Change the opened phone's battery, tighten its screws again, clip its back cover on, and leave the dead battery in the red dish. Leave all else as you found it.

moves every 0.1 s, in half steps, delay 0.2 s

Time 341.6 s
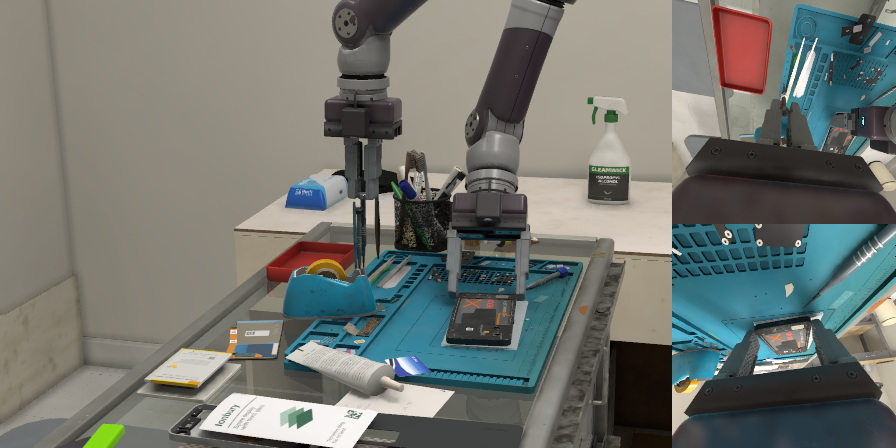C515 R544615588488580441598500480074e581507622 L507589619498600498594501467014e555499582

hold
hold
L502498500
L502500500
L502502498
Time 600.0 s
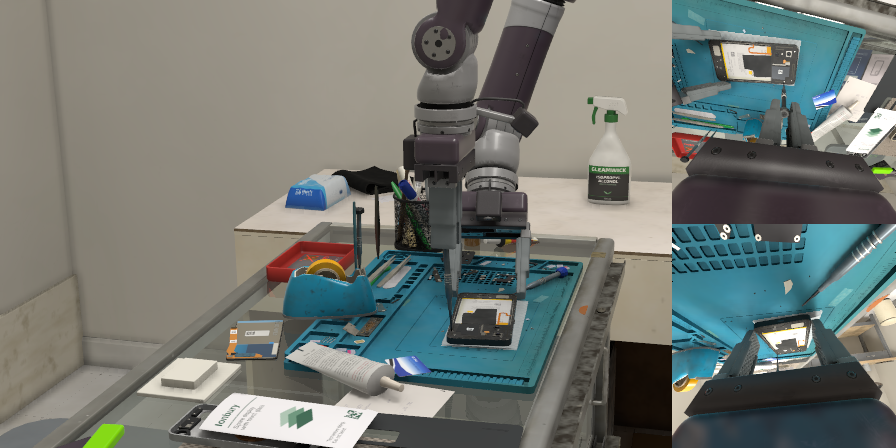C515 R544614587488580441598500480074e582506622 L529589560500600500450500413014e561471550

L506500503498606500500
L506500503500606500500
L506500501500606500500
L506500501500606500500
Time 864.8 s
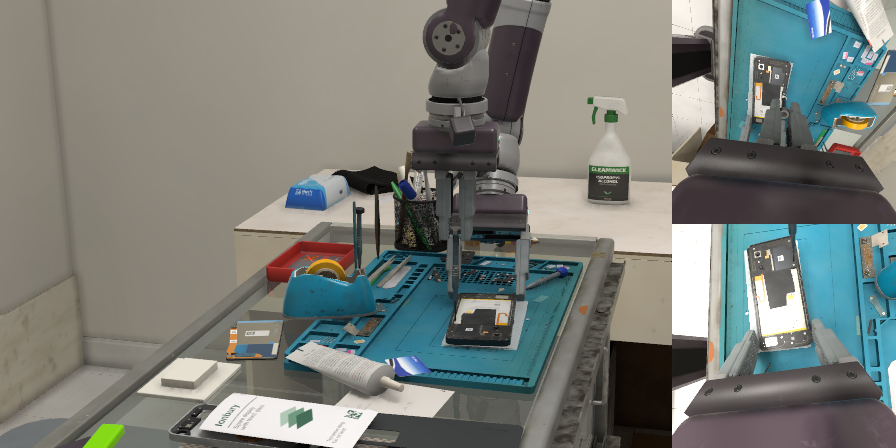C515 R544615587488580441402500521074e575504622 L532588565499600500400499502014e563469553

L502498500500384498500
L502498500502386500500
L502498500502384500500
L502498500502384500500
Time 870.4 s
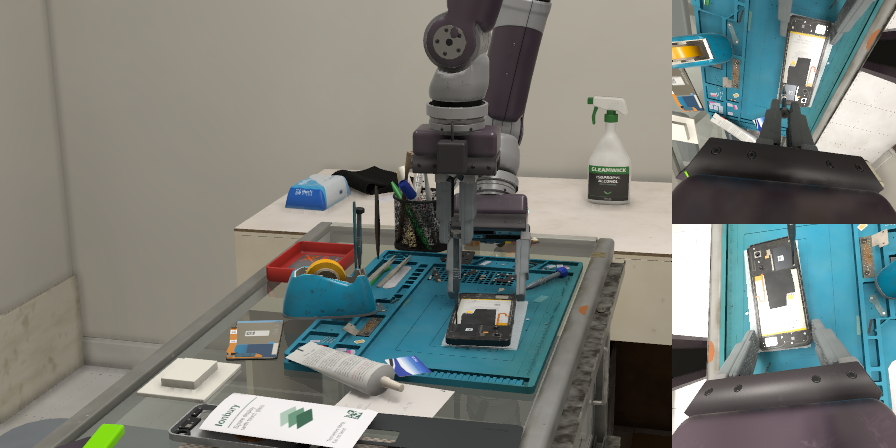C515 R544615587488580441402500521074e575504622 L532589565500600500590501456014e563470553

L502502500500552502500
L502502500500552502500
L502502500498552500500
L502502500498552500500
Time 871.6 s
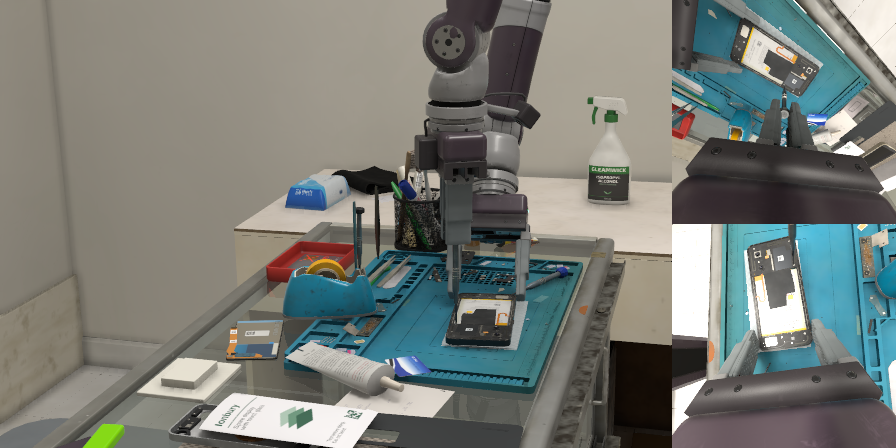C515 R544615587488580441402500521074e575504622 L532590565499600500504500400014e563471553

L504502500500518500500
L502502500500518502500
L502500500500520502500
L502502500500532500500
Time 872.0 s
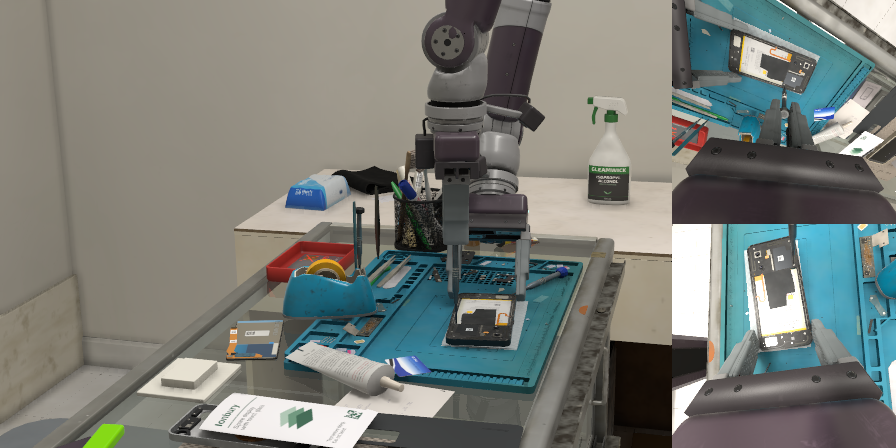C515 R544615587488580441402500521074e575504622 L532590565500600500490500401014e563471553

L502502500500544500500
L504502500500550500500
L504502500498552500500
L504502500498552500500
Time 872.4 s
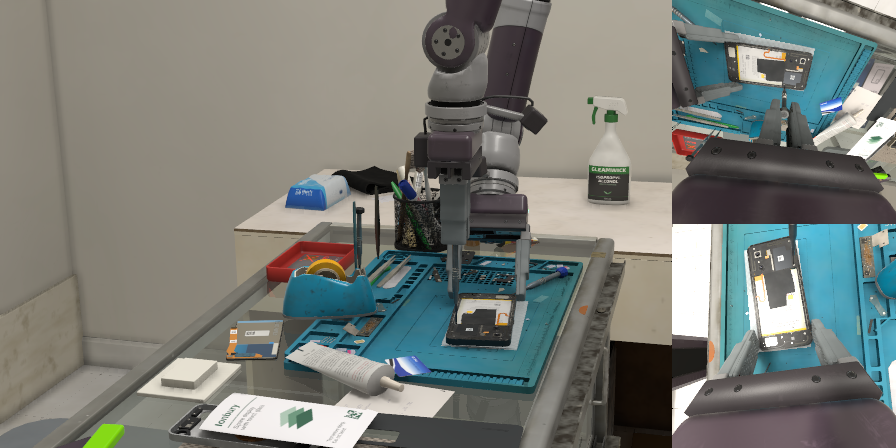C515 R544615587488580441402500521074e575504622 L532590565500600500465500406014e563471553

L502502498500552500500
L502502498500554500500
L502502500500554500500
L504502500498552502500
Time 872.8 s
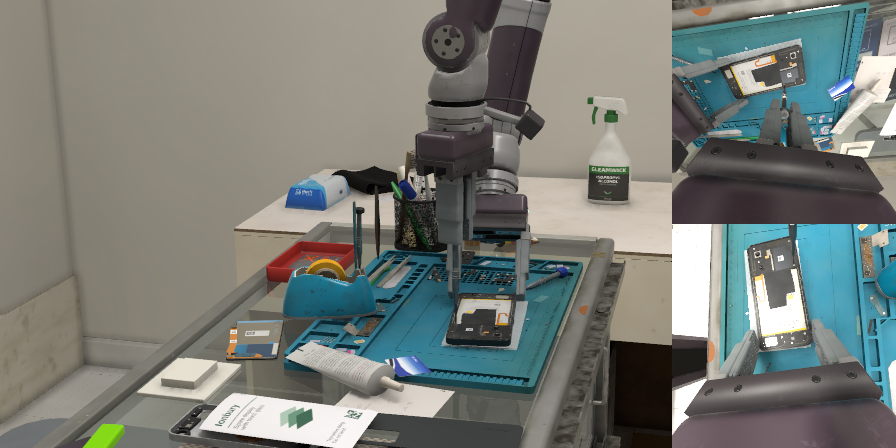C515 R544615587488580441402500521074e575504622 L532590565500600501433500425014e563471553

L504502500498550502500
L504502500500538500500
L502502498500526500500
L502502498500520500500
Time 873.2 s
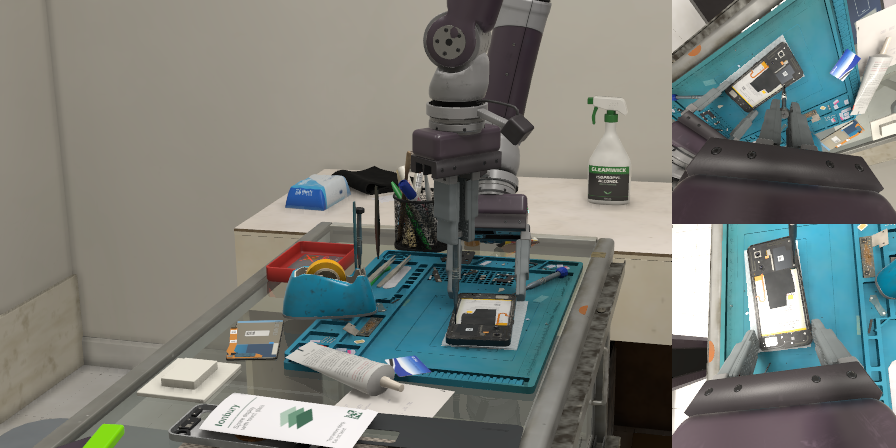C515 R544615587488580441402500521074e575504622 L532590565499600500411499454014e563471554

L502502500500518500500
L502498500500496500500
hold
hold
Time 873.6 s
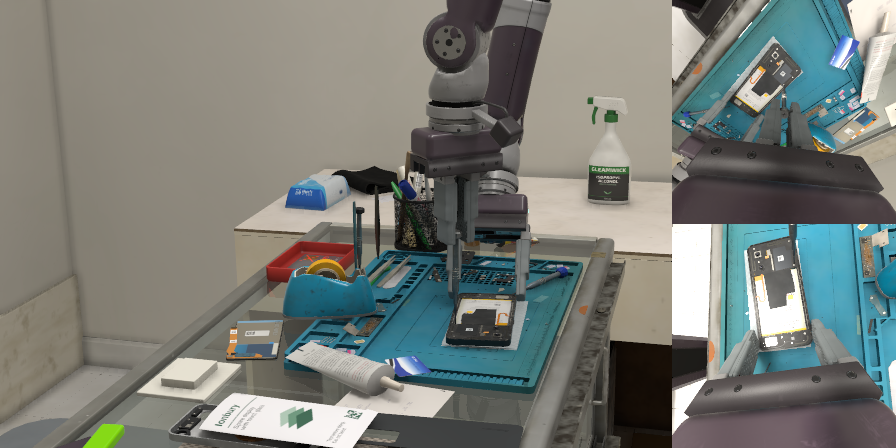C515 R544615587488580441402500521074e575504622 L532590565499600501406500465014e563470553

hold
hold
L502484498500496500500
L500470496502488500500
L495474487504462498500
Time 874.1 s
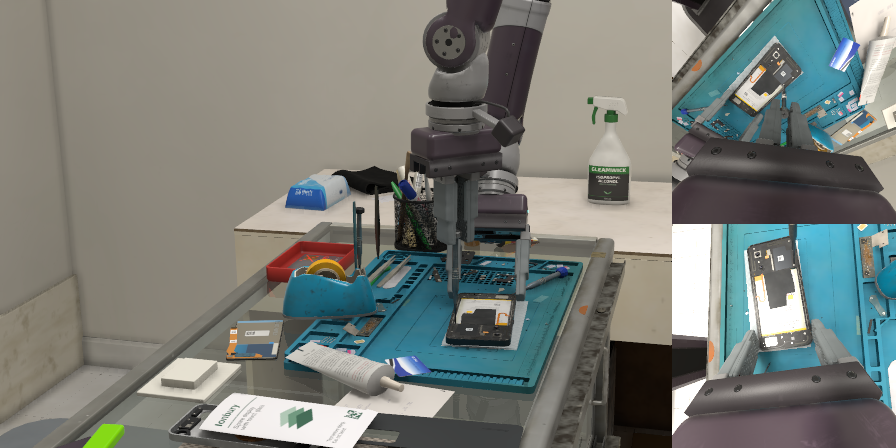C515 R544615587488580441402500521074e575504622 L532589565499600500408500460014e563470553

R502498500500500500520 L492486479508436497500
L489494475511416493500
L485496472511410493500
L485496472509408491500
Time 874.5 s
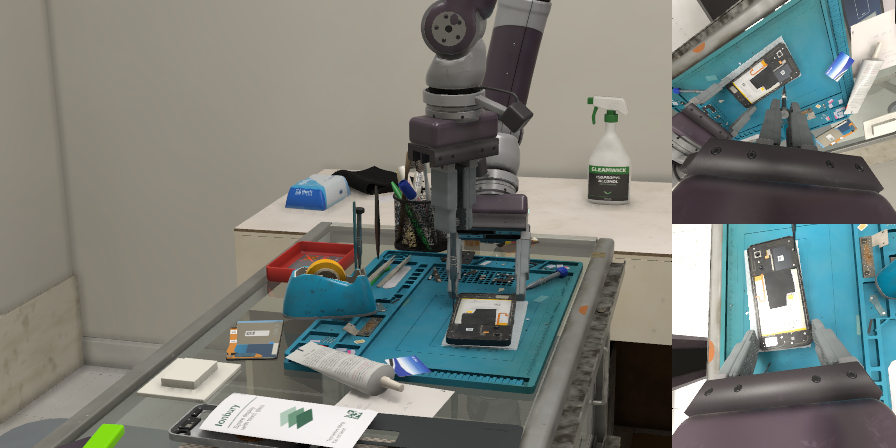C515 R544615587488580441402500521094e575504622 L531585562500600505426503433014e564468548

R504496500 L485496472509410489500
R506480505 L487494472509410487500
R507464509502498502500 L487496470510410485500
R510462499513484509500 L487498470510410483500
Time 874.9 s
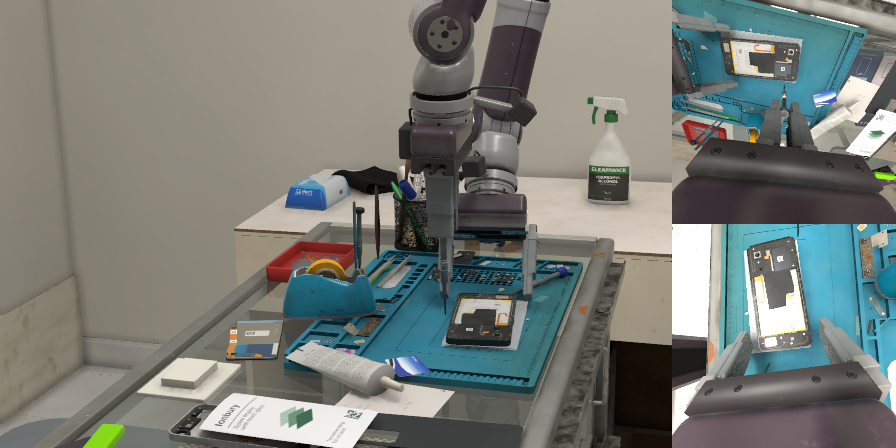C515 R544614587488580441402500521094e575502622 L527585556502599512485513402014e561468542

R516472486524466519460 L485500468512412481500
R519486472532454523460 L485502466512414479500
R522494466536448524460 L485504466512416477500
R524498464536444522460 L485504470510422477500
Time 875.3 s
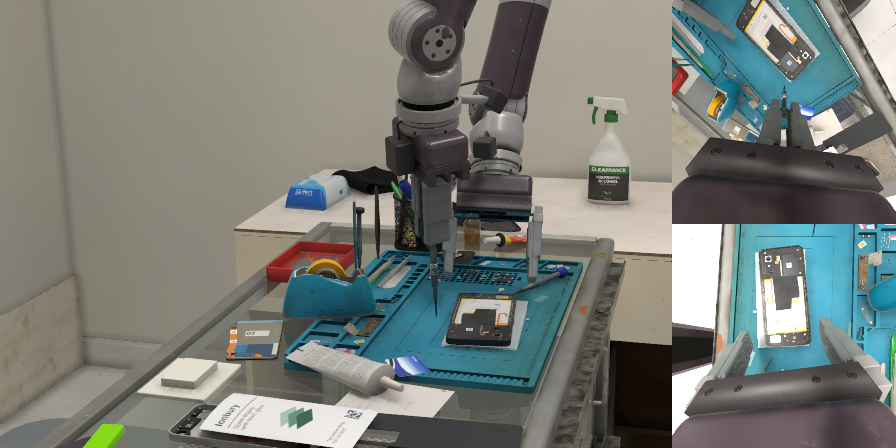C515 R546608586489585449401490505071e579494616 L523585550504597522549517415014e558470535

R522500466536442518466 L489504475508430477500
R521502468535442516500 L492502481506448483500
R523506470535442512500 L497500490503466488500
R525508470533440510500 L500498496503484494500
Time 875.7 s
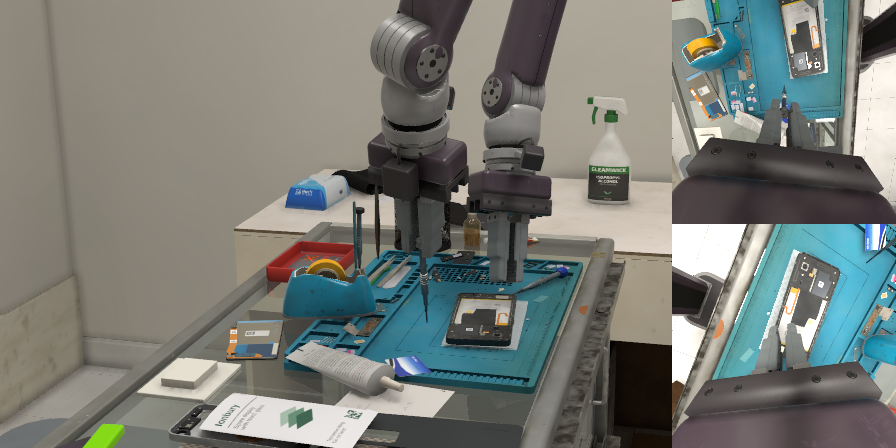C515 R550608579493595469410480461012e581489603 L520586544506595532588510454014e554473528

R525512470534440506500
R525514474530444501500
R520514480526450501500
R513516487518466500500
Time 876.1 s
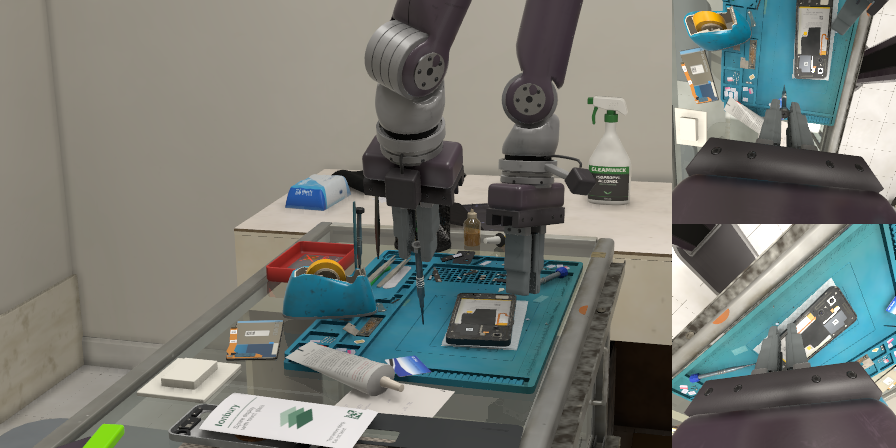C515 R555610573497599490436490423012e581489589 L519586543506594534593507464014e554474527

R507518495510482499500
R504512500504492500500
L502498502500498500500
hold
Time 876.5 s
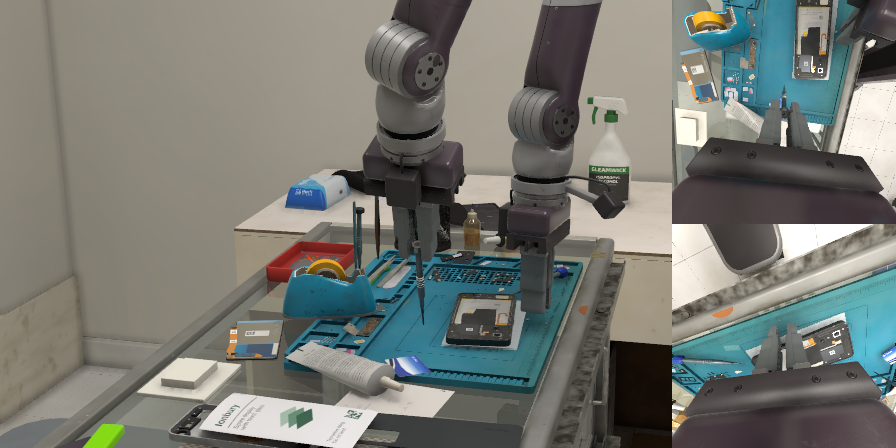C515 R556614570498600501454500411012e582493584 L520586543506594534593507464014e554474527

hold
hold
hold
hold
R506506505
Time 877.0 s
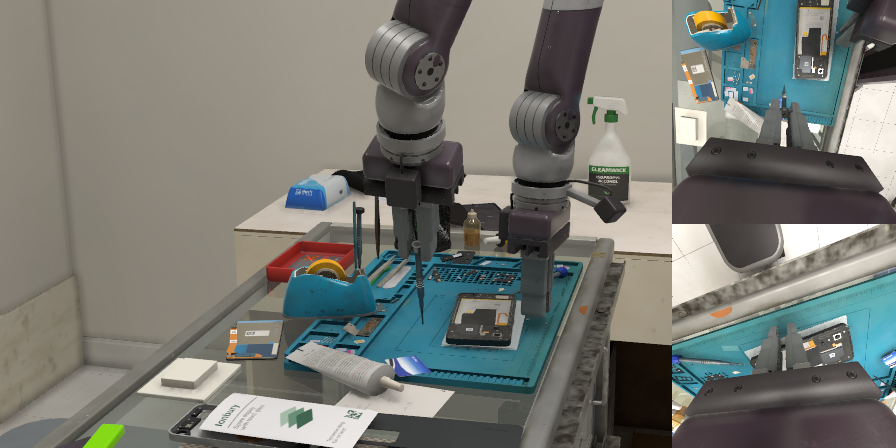C515 R556614570498600501455500411012e582493584 L519586543506594534593507465014e554474527

R507512507
R505516507
R504514504
R504508502
R504504500
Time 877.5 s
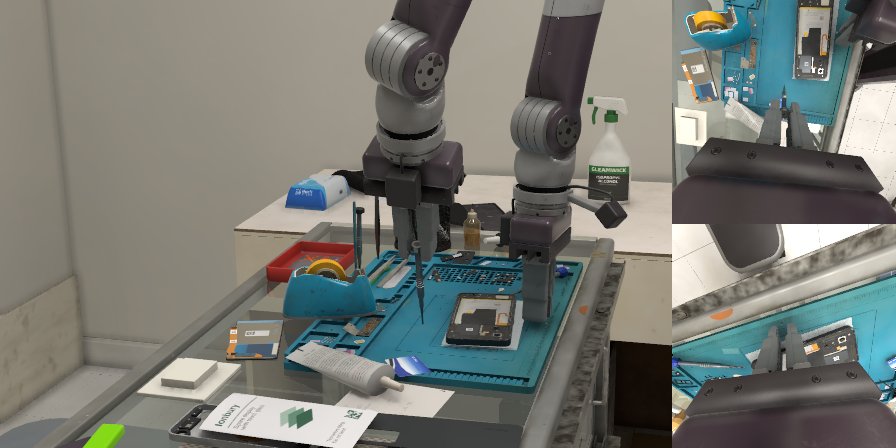C515 R557617571498600501455500411012e581495584 L519586543506594534593507465014e554474527

hold
R504504502
hold
hold
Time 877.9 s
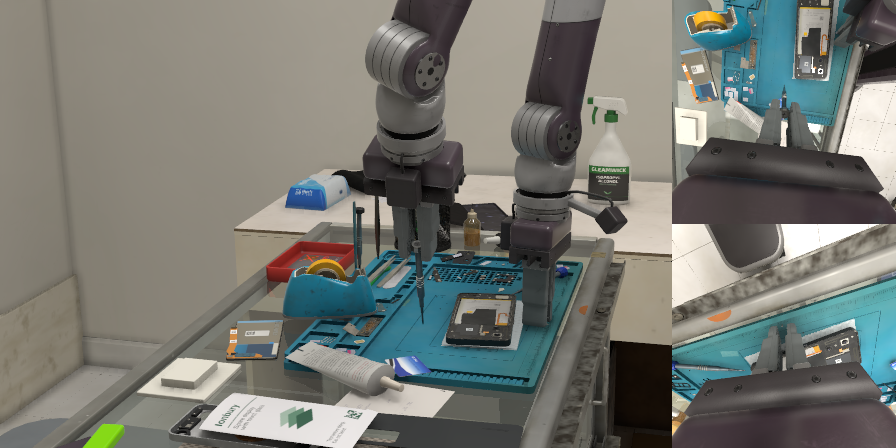C515 R557617571497600501455500411012e581496584 L519586543506594534593507465014e554474527

R504500502
R504498502
R504496502504500502500
R504494500505500509500
R504494500505500511500
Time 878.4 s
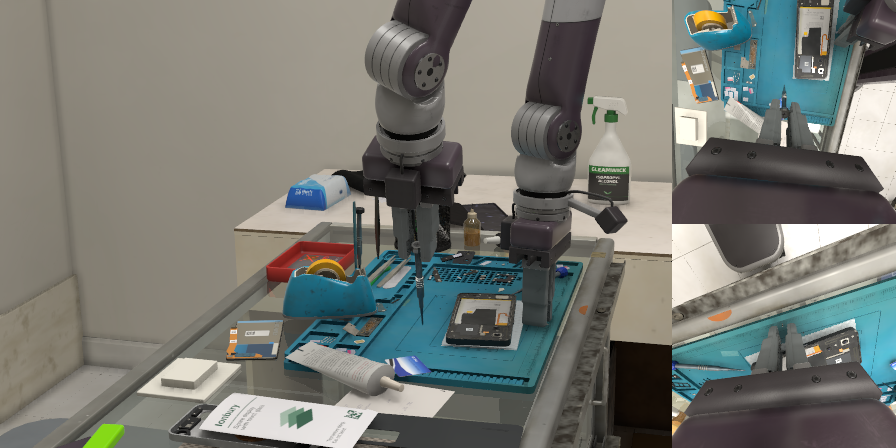C515 R557617571497600502455500411012e582495584 L519586543506594534593507465014e554474527

R502496500503500510500
R502500500503500506500
hold
hold
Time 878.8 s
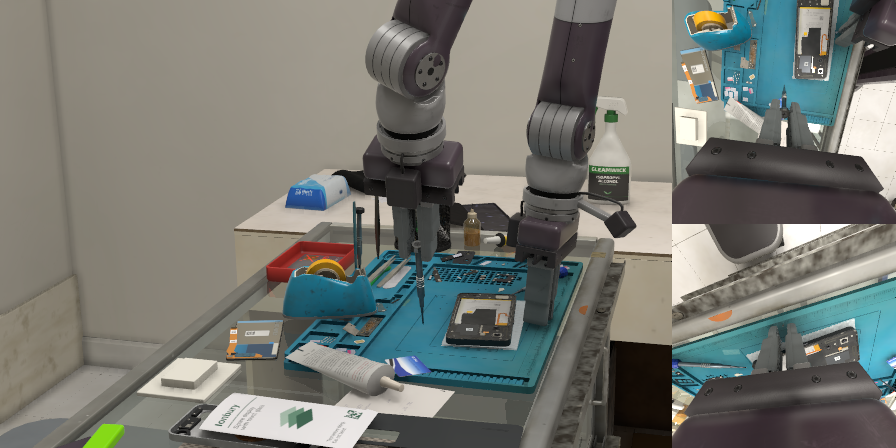C515 R557617571490599505455500411012e584495582 L520586543506594534593507465014e554474527

hold
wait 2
R504498502
hold
R504498502
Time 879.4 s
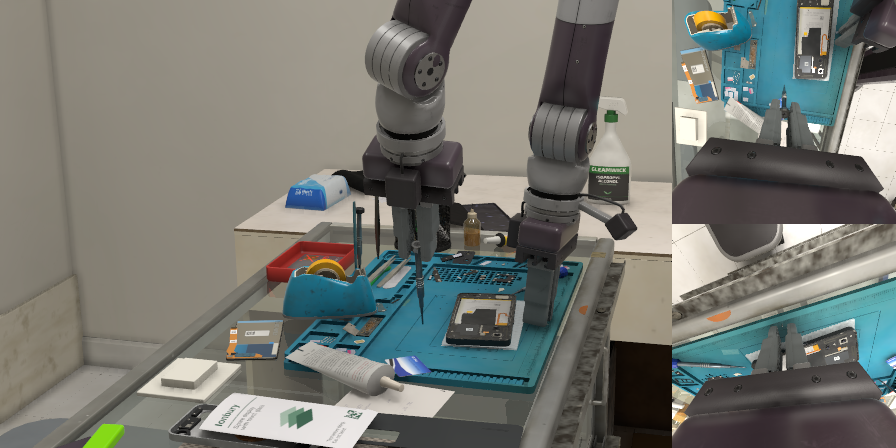C515 R557617571490599505455500411012e584495582 L519586543506594534593507465014e554474527

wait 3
R504500502
R504502502
R502502500
R502502500
hold
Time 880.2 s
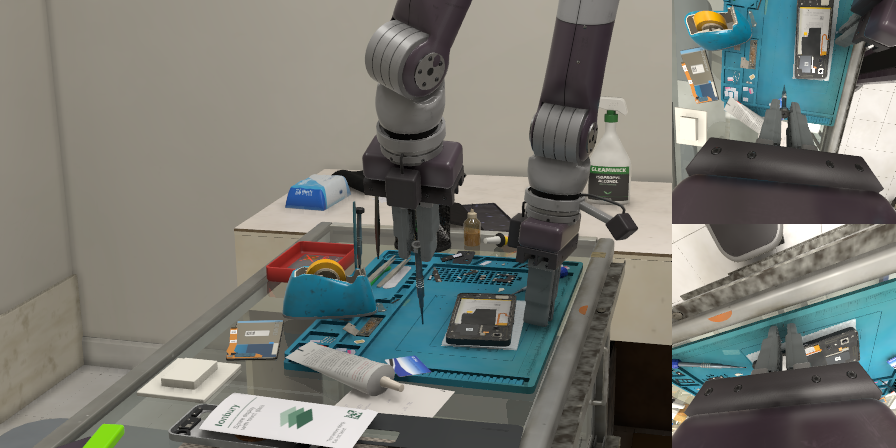C515 R557617571490599505455500411012e584495582 L519586543506594534593507465014e554474527

hold
R504498502
hold
R502496500
hold
R502500500
hold
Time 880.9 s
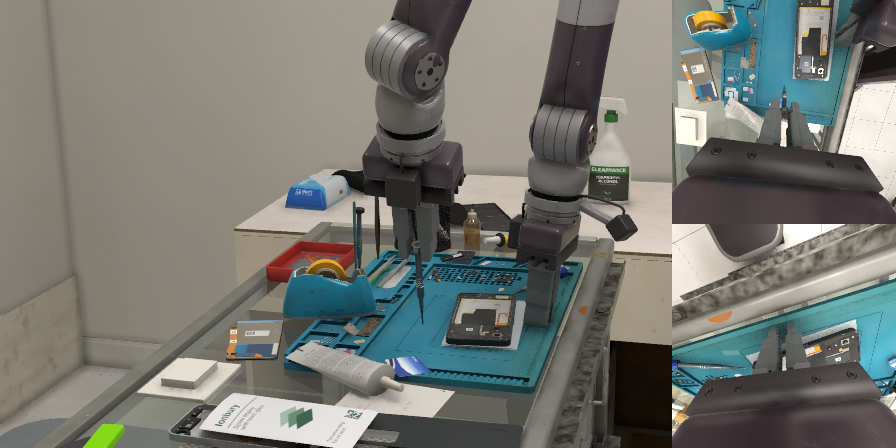C515 R557617571490599505455500411012e584495582 L519586543506594534593507465014e554474527

hold
R502500500
R502500500500500500494
hold
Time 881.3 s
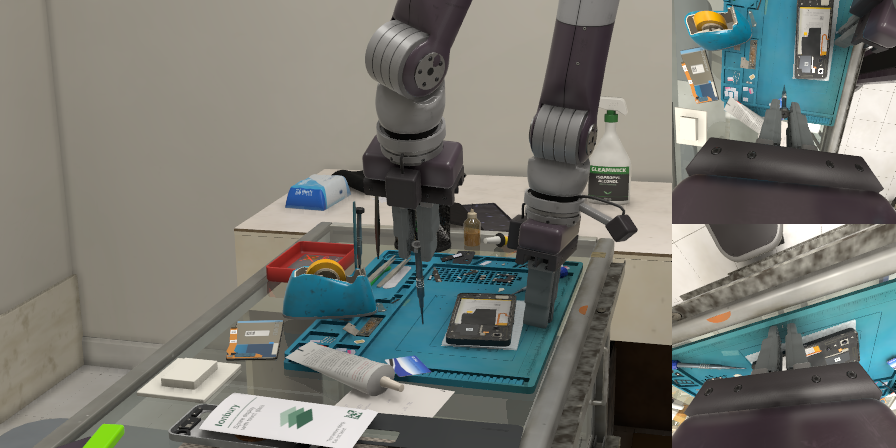C515 R557618571490599505455500411012e584495581 L519586543506594534593507465014e554474527

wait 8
R502498500
hold
R502496502
R504494502
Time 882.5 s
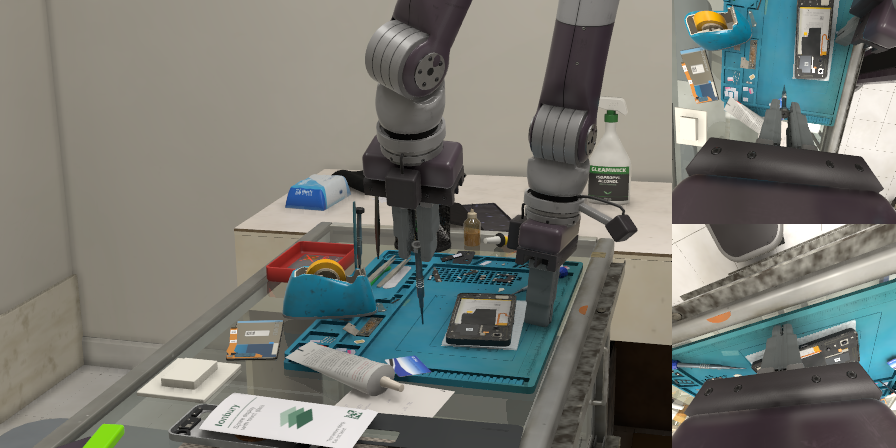C515 R557618571491599505455501411002e584495581 L519586543506594534593507465014e554474527

R504492502
R504492500
R502490500
R502488502
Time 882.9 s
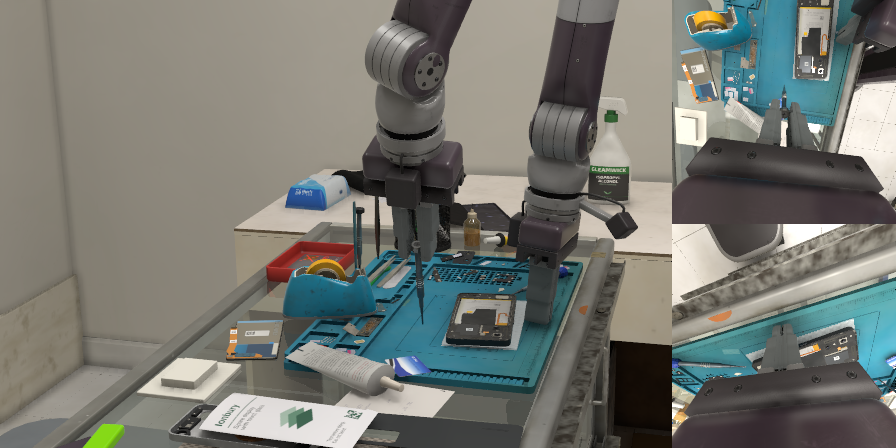C515 R557616571491599505455500411002e584494582 L519586543506594534593507465014e554474527

R502484502
R504484502
R504488500
R504492500
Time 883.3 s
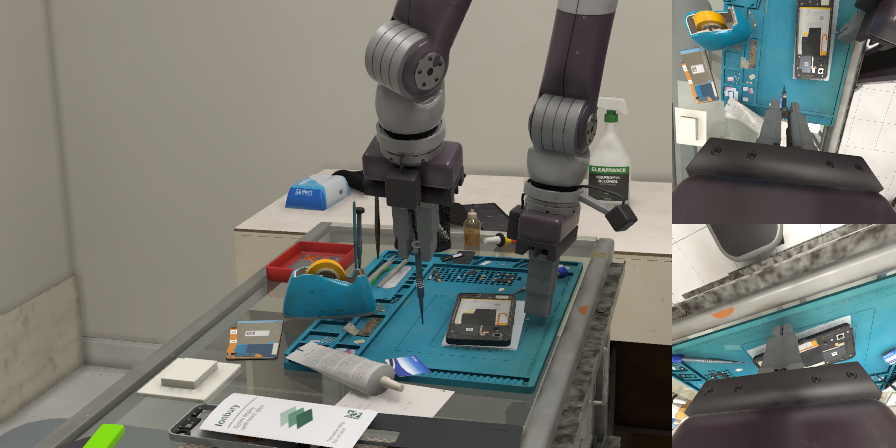C515 R557614571490599505455500411002e585492582 L519586543506594534593507465014e554474527

R502494502
R502496502
hold
hold
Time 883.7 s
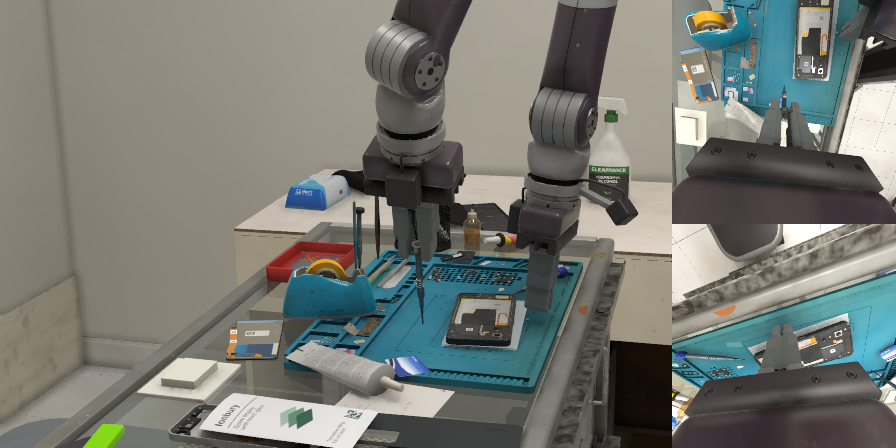C515 R557613571491599505455501411002e585491582 L519586543506594534593507465014e554474527

R494496503498490496500
R479492508497476492500
R463490512495454487500
R450488513494434485500
R446492512495418489500
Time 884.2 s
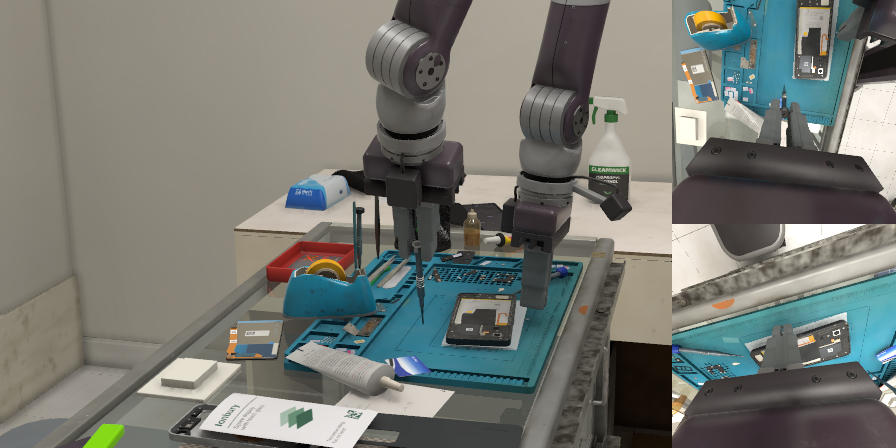C515 R554612572494600503465501406002e582491586 L519586543506594534593507465014e554474527

R448496513496410498500
R449496511496404504500
R451496511495404506500
R451498511497404506500
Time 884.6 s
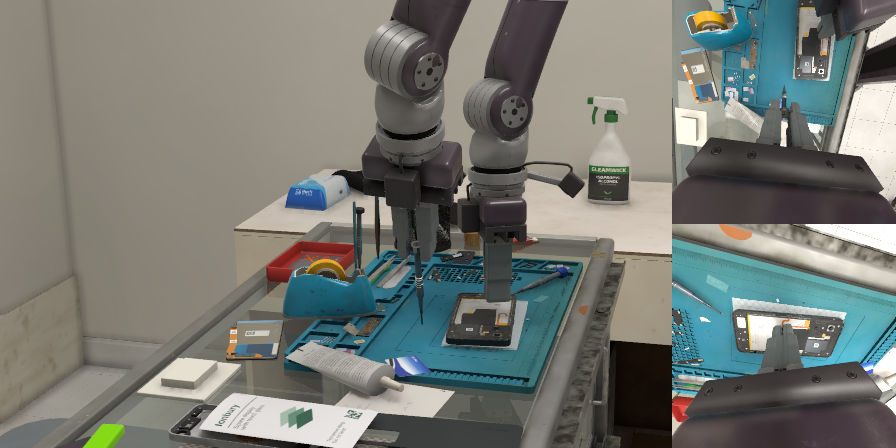C515 R542611574501600498524498403002e577495592 L519586543506594534593507465014e554474527

R449498511497406506500
R453500511497412508500
R459502510497422508500
R471510509497440506500
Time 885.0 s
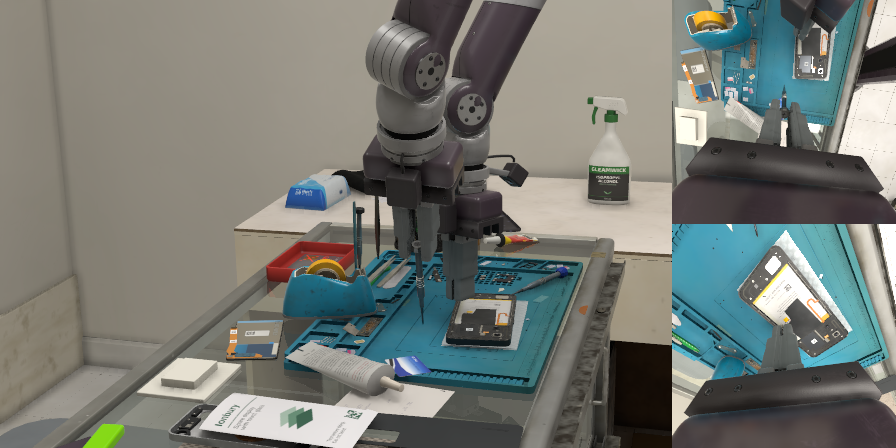C515 R531611576500600494580497440002e573501596 L519586543506594534593507465014e554474527

R481518506495456506500
R489526505495470506500
R493526505496480504500
R498516504498490504500
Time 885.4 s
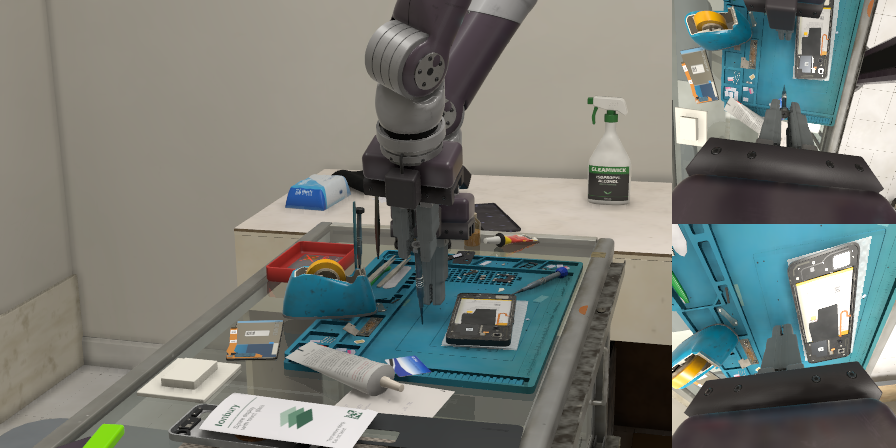C515 R525614577499600491597499477002e571507598 L519586543506594534593507465014e554474527

hold
R502498500
hold
hold
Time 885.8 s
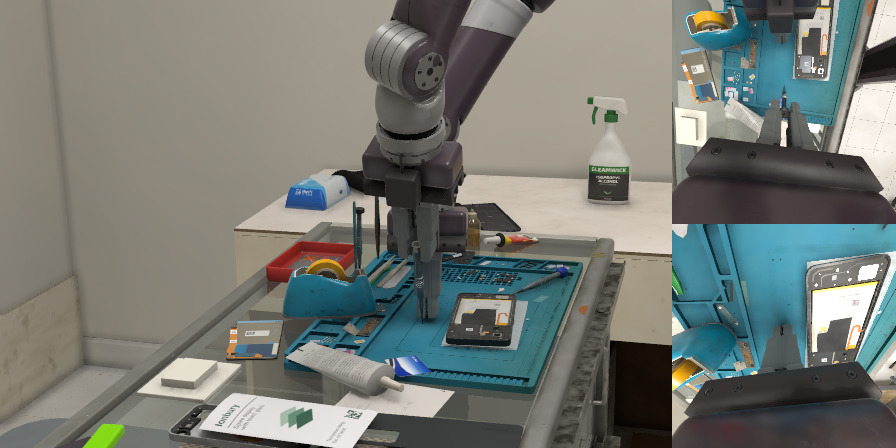C515 R524617578498599490599500483002e571509598 L519586543506594534593507465014e554474527

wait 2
R502500500
R502502500
R504504502
R504502502
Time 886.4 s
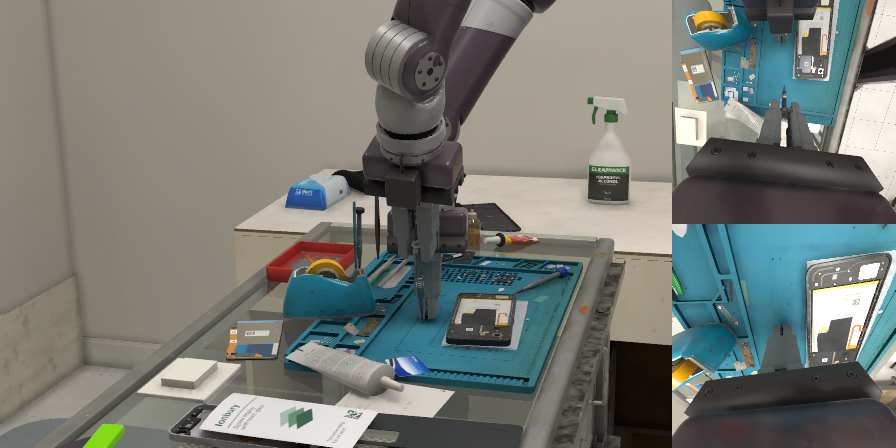C515 R524617578498599490599500483002e571509598 L519586543506594534593507465014e554474527

hold
hold
R504502502500500500510
hold
hold
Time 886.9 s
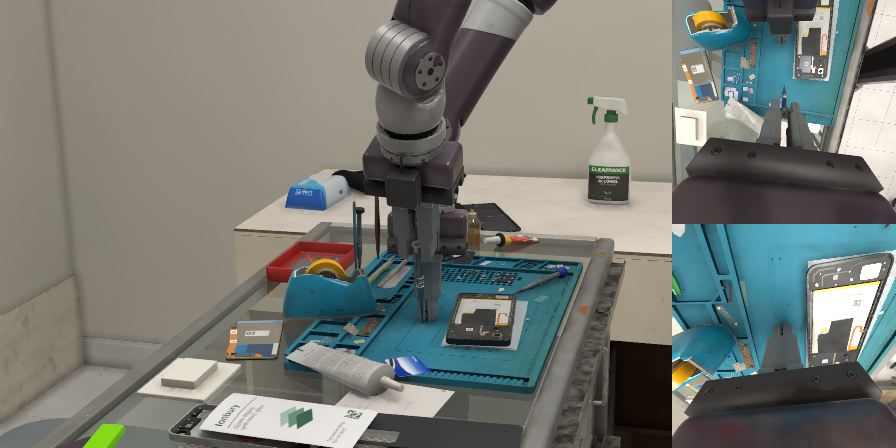C515 R524618578498599490599500483003e571509598 L519586543506594534593507465014e554474527

hold
hold
hold
R504500500
